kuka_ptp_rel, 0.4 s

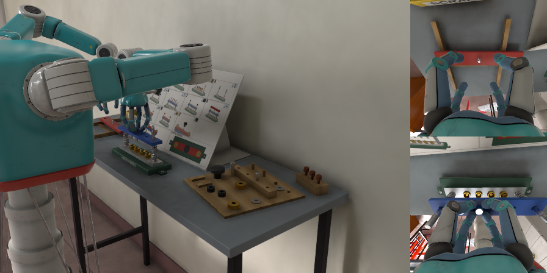R joints 94 22 -77 101 -89 86 54, 354 25 107, 0 0 -100, -72 -69 0, 19, tips 0 -15 123, 16 0 123, 0 17 123, -15 0 123. L joints 97 79 -107 108 -79 66 -8, 438 363 87, 0 0 -100, 63 -77 0, 70, tips 0 42 124, 42 0 123, 0 -42 123, -42 0 124. Torso joints 394. Base. Camera -266 -1102 506, 59 74 -32, 78 -62 -1

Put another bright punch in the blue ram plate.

R: PTP_REL {A1 0.28, A2 0.08, A3 0.26, A4 0.12, A5 0.32, A6 0.22, A7 0.12}
R: GRIP(24.1)
R: SET_thumb({thumb_x 0.0, thumb_y 0.4, thumb_z -1.3})
R: SET_index({index_x -2.2, index_y 0.0, index_z -1.4})
R: SET_middle({middle_x 0.0, middle_y -2.0, middle_z -1.3})
R: SET_ring({ring_x 2.5, ring_y 0.0, ring_z -1.3})
L: GRIP(70.3)
